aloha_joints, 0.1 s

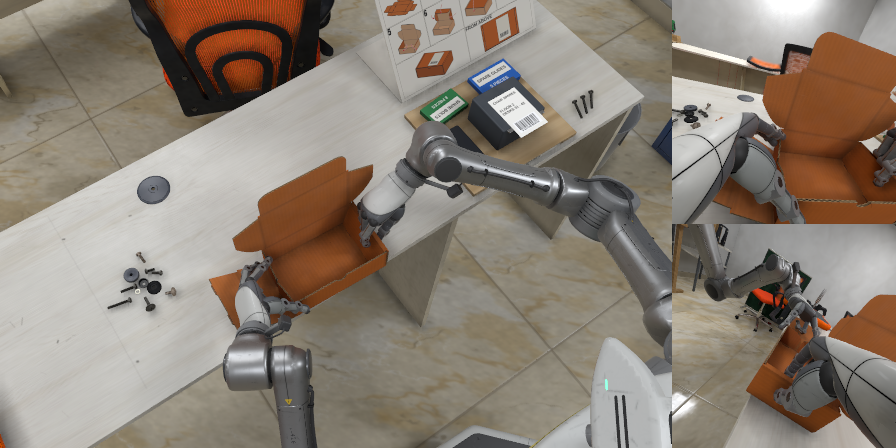R joints 55 35 -41 94 95 -71 -35, 627 -18 47, -9 20 -98, -2 98 20, 0, tips 18 47 133, 17 73 134, 7 48 68, -11 46 61. L joints 15 22 -3 124 39 -75 56, 623 197 64, 17 -75 -64, -98 -21 -2, 104, tips 9 8 133, 28 -113 135, 7 -114 135, -11 -43 71. Torso joints 574. Base. Camera 120 372 1302, 41 -24 -88, -52 -86 -1
[0.266, 0.376, -0.044, 2.170, 0.679, -1.305, 0.979, 1.00, 0.009, 0.008, 0.133, 0.028, -0.113, 0.135, 0.007, -0.114, 0.135, -0.011, -0.043, 0.071, 0.953, 0.602, -0.710, 1.645, 1.661, -1.247, -0.611, 0.00, 0.018, 0.047, 0.133, 0.017, 0.073, 0.134, 0.007, 0.048, 0.068, -0.011, 0.046, 0.061, 0.574, 0.000, 0.000, 0.000]

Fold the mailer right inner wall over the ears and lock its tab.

[0.267, 0.375, -0.046, 2.168, 0.678, -1.308, 0.982, 0.98, 0.010, 0.006, 0.134, 0.027, -0.112, 0.135, 0.007, -0.113, 0.135, -0.011, -0.043, 0.071, 0.925, 0.601, -0.680, 1.637, 1.693, -1.231, -0.650, 0.00, 0.022, 0.078, 0.116, 0.021, 0.044, 0.122, 0.007, 0.048, 0.068, -0.011, 0.046, 0.060, 0.574, 0.000, 0.000, 0.000]
